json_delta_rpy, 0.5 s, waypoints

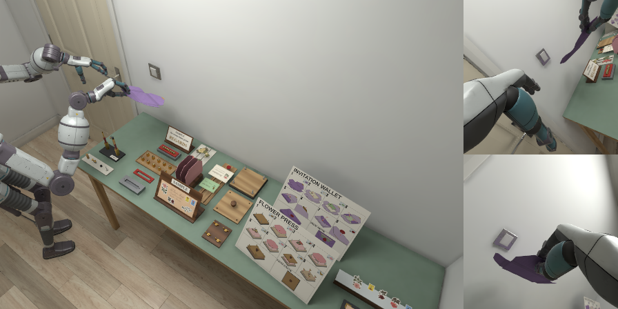R 748 -67 413, 78 9 -62, 61 8 79, 0, tips 22 47 153, 31 62 154, 6 65 153. L 617 237 357, 33 1 -94, -94 14 -32, 119, tips 21 14 152, 30 -130 154, 6 -130 154. Base. Camera 626 -1592 1466, 32 60 -73, 90 -43 4

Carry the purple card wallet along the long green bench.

{"right": {"position": {"x": -46.8, "y": 98.9, "z": -121.5}, "rotation": {"roll": -0.4, "pitch": -0.4, "yaw": -7.2}, "thumb": {"thumb_x": 5.0, "thumb_y": 13.0, "thumb_z": -4.0}, "index": {"index_x": -1.3, "index_y": -10.2, "index_z": -4.3}, "middle": {"middle_x": 0.1, "middle_y": -3.9, "middle_z": -2.0}}, "left": {"position": {"x": 0.0, "y": -0.3, "z": 0.2}, "rotation": {"roll": -0.1, "pitch": 0.0, "yaw": 0.0}}}
